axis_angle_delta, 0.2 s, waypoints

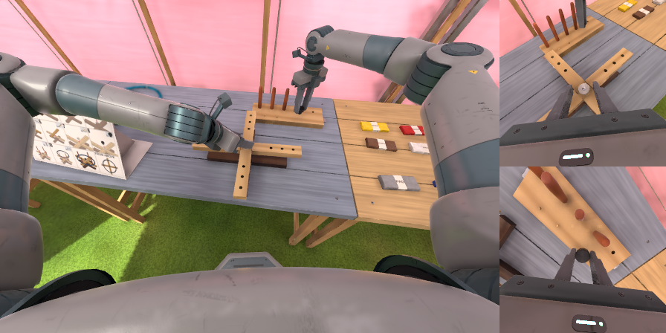R 761 -255 83, 0 0 -100, 45 -89 0, 34. L 536 1 133, 49 -46 -74, -68 -73 0, 50. Base. Camera 128 -4 578, 56 -2 -83, -4 -100 0

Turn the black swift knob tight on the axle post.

right position: -2.2 2.5 1.0; rotation: 0.00 0.00 1.00 12.0; gripper: 0.0
left position: 0.0 2.7 1.4; rotation: 0.05 0.05 -1.00 10.5
base: 0.0 0.0 0.0
